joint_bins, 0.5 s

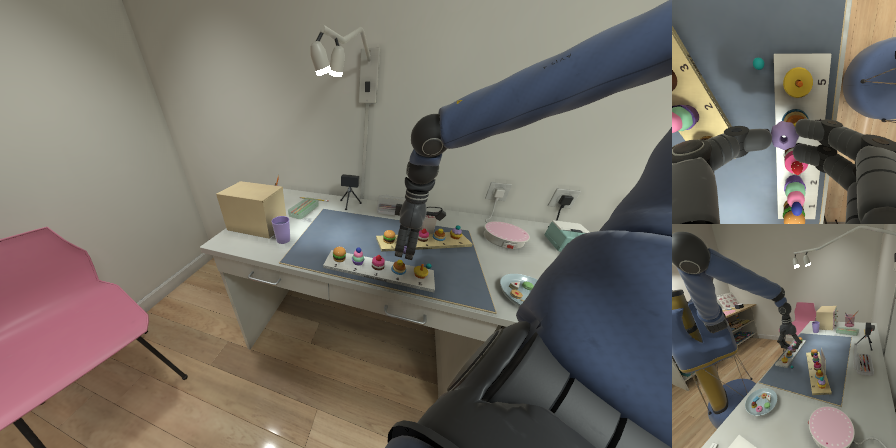R joints 7 129 -18 132 -56 22 9, 445 -580 92, 1 0 -100, -52 86 0, 24, tips 0 -25 159, 15 22 161, -15 21 160. Torso joints 445. Base. Head -37 31. Camera 124 -61 534, 68 -52 -52, -60 -80 0

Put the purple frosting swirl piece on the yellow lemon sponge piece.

158 127 98 140 123 122 106 16 128 128 128 128 128 128 128 128 128 127 128 128 128 128 128
